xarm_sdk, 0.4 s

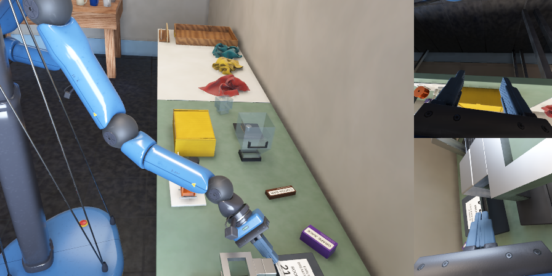R 540 -736 104, 46 -68 -57, -69 13 -72, 0. L 225 135 105, 50 -27 -82, 48 88 0, 66. Base. Camera 103 -1212 837, 35 77 -54, 93 -36 9
right.set_servo_cartesian([539.5, -736.0, 104.4, -128.6, -23.6, -127.7])
right.set_gripper_position(0)
left.set_servo_cartesian([225.4, 135.2, 105.0, -180.0, 34.5, 151.3])
left.set_gripper_position(593)
base.move(0.0, 0.0, 0.0)

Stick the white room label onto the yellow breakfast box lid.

right.set_servo_cartesian([543.5, -736.6, 136.8, -128.6, -23.4, -127.5])
right.set_gripper_position(4)
left.set_servo_cartesian([226.9, 134.5, 105.0, -180.0, 34.4, 151.3])
base.move(0.3, -0.1, 0.1)
